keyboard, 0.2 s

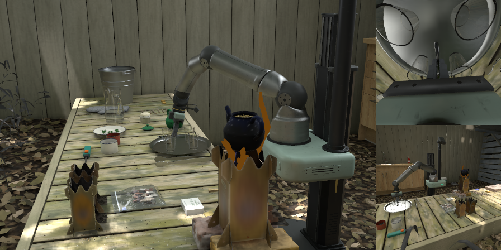R -80 610 1964, -20 98 -4, 18 0 -98, 6. Base. Camera 679, -1 28 96, 100 2 0

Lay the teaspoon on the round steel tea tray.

> f24 x6
